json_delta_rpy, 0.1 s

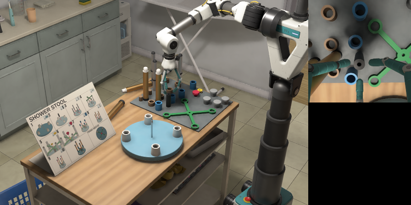R 210 -586 116, 1 0 -100, 34 94 1, 45, tips 0 -29 199, 25 14 199, -25 15 200. Base. Camera 1700 924 1383, -57 -62 -54, -74 67 0

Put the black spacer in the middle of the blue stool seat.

{"arm": {"position": {"x": -0.1, "y": -0.1, "z": -8.6}}}
